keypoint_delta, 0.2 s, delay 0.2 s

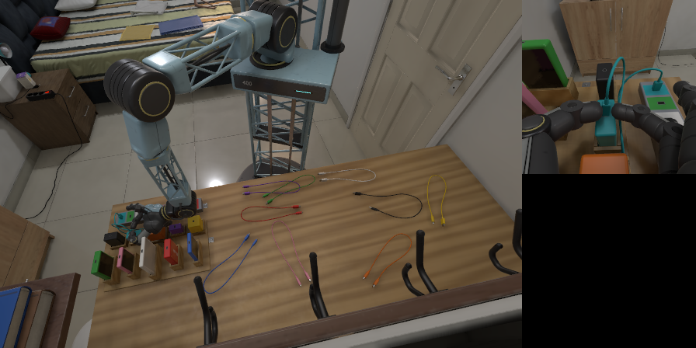R -559 922 401, -88 43 -18, -15 10 98, 11, tips 0 -20 159, 30 95 176, 0 13 161, -30 95 176. Camera 1016, -3 81 58, 100 4 0

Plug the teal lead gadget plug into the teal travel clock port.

R501500500502499483497502515t500494499i500527484m500511499r500527483
